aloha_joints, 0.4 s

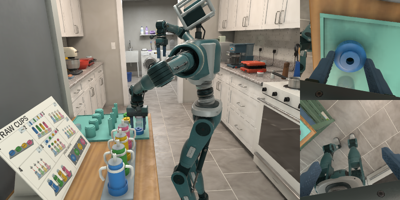R joints 127 46 -91 121 -55 98 -103, 316 -156 371, 0 0 -100, 0 -100 0, 110. L joints 73 89 -105 131 -113 66 155, 273 357 39, 0 0 -100, 95 32 1, 54. Torso joints 471. Base. Camera -205 1281 522, 38 -87 -30, -92 -39 -3
[1.275, 1.562, -1.833, 2.282, -1.965, 1.159, 2.697, 0.49, 2.220, 0.810, -1.595, 2.104, -0.952, 1.719, -1.804, 1.00, 0.471, 0.000, 0.000, 0.000]

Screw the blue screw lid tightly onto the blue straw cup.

[1.275, 1.563, -1.832, 2.278, -1.955, 1.154, 2.688, 0.17, 2.220, 0.810, -1.595, 2.104, -0.952, 1.719, -1.804, 1.00, 0.471, 0.000, 0.000, 0.000]
